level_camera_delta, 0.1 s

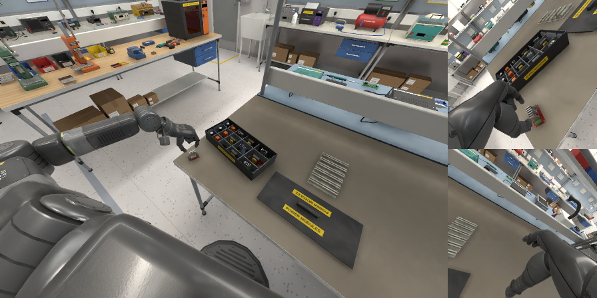R 540 249 105, 0 100 0, 79 0 62, 96, tips 15 -12 123, 21 106 124, 4 106 125, -13 107 122, -28 104 102. L -150 499 432, 2 100 1, -86 2 -51, 23, tips 15 -21 124, 15 -73 126, 7 -43 74, -10 -40 66, -21 -40 60. Base. Head 23 49. Camera 1423, 0 76 65, 100 1 0

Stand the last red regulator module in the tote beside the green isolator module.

R500500500 L500505501500500500501t500500500i500500500m500500500l499500500
